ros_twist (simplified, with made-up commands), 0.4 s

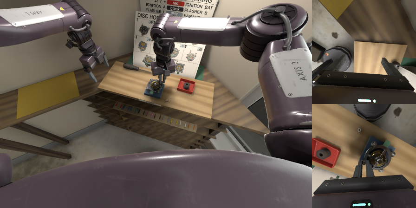R 565 -79 76, 0 0 -100, -13 99 0, 10. L 625 247 114, 0 0 -100, 92 -40 0, 110. Base. Camera 125 -5 589, 50 -5 -86, -9 -100 0

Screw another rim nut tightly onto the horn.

right_twist: {linear: {x: -0.001, y: 0.002, z: -0.002}, angular: {x: 0.00, y: 0.00, z: 0.00}}
right_gripper: {position: 0.025}
left_twist: {linear: {x: 0.000, y: 0.000, z: 0.000}, angular: {x: 0.00, y: 0.00, z: 0.00}}
left_gripper: {position: 0.110}
cmd_vel: {linear: {x: 0.000, y: 0.000}, angular: {z: 0.000}}
